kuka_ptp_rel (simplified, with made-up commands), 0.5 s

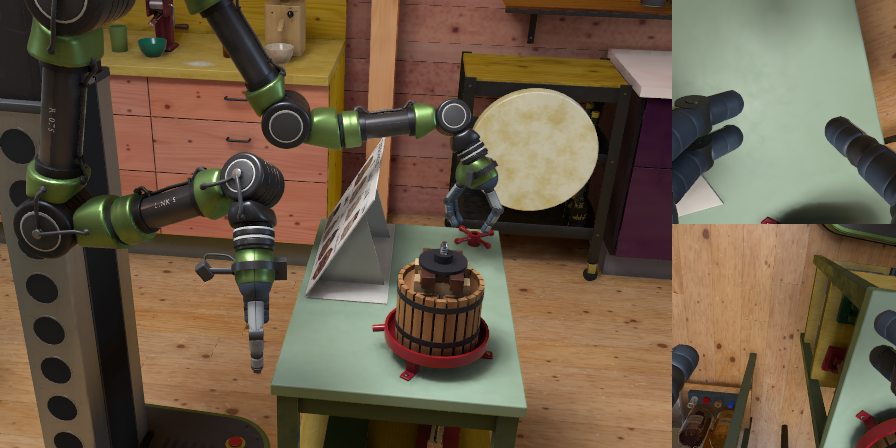R joints 2 -20 133 -38 -97 -118, 337 -299 187, 0 0 -100, -27 96 0, 106, tips 0 -62 145, 12 61 146, -12 61 147. L joints 12 22 75 24 -66 141, 653 299 124, -1 -1 -100, 92 -40 -1, 50, tips 0 34 145, 12 -33 147, -12 -33 146. Torso joints 630. Base. Camera 606 -1233 856, -14 89 -44, 99 17 2

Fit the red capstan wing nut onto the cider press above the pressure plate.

R: GRIP(107.1)
L: PTP_REL {A1 9.34, A2 7.85, A3 -19.63, A4 1.82, A5 11.69, A6 -3.13}
L: GRIP(49.9)
